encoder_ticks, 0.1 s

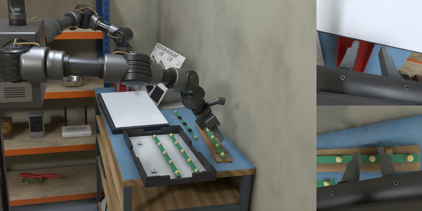R joints 90 11 -117 50 -41 -5 -51, 803 -177 883, 57 6 -82, 10 -100 0, 33. L joints 106 56 -125 96 -71 4 -135, 493 479 888, -1 7 -100, -99 -10 0, 40. Torso joints 722. Camera 263 -1584 1519, 19 93 -33, 98 -19 3
3069,2170,716,2611,1583,1992,1473,33,3257,2686,631,3146,1241,2093,508,40,722

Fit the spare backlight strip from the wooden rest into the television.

3066,2169,716,2610,1585,1990,1473,33,3257,2686,631,3146,1241,2093,508,40,722
